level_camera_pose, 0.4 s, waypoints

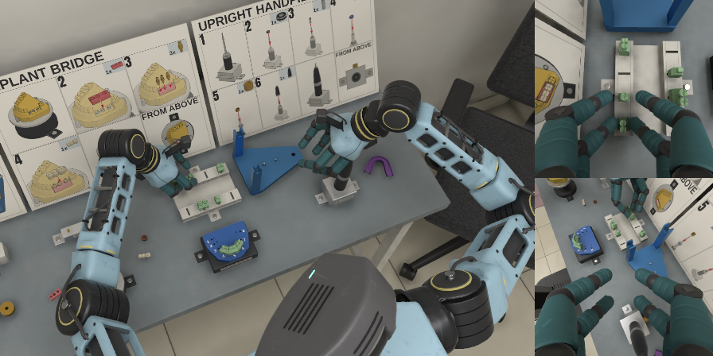R 147 1032 597, -57 82 1, 3 0 100, 24, tips 19 -20 131, 19 20 131, -19 20 131, -19 -20 131. L -114 1191 626, 43 88 19, 40 0 -91, 25, tips 19 20 131, 19 -20 131, -19 -15 133, -19 13 133. Base. Camera 2032, 5 88 47, 100 -6 0
R537758399443582501503500600024t500500500i500500500m500500500r500500500 L472798406543588519540500409025t500500500i500500500m500500500r500500500 B500500500

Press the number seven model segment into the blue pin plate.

Ri500499500 L473787405542588521545500411024m500505499r500495499
